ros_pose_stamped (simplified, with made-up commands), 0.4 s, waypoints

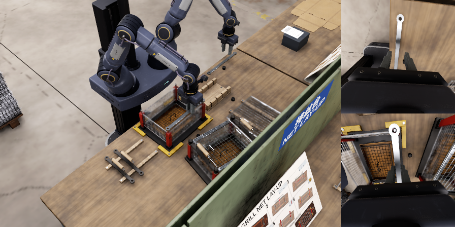R 468 -68 159, 0 0 -100, 100 1 0, 16. L 266 466 76, 0 0 -100, 100 0 0, 36. Base. Camera 1244 -926 1430, -48 46 -75, 71 70 -4
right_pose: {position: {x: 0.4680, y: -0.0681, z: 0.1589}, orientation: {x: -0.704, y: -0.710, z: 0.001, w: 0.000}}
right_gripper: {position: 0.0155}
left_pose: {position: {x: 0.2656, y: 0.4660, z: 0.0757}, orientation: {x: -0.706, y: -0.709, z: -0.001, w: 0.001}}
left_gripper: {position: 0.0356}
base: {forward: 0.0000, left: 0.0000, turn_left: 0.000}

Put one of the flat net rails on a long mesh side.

right_pose: {position: {x: 0.4685, y: -0.0680, z: 0.1410}, orientation: {x: -0.704, y: -0.710, z: 0.002, w: 0.000}}
right_gripper: {position: 0.0000}
base: {forward: 0.0005, left: 0.0004, turn_left: 0.000}
